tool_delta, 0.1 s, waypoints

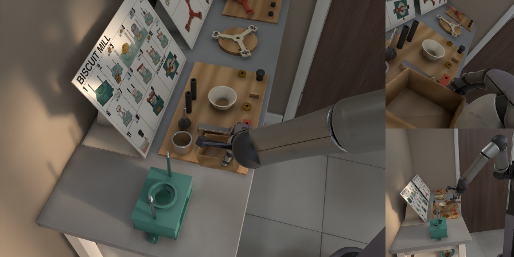R 82 725 501, -25 96 11, 37 -1 93, 64, tips 13 1 104, 20 77 105, 6 77 105, -8 36 47. Base. Camera 893, 0 79 61, 100 1 0

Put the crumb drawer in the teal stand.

R478414547501500497486t501523499i499487500m500488499r500499501 B500500500
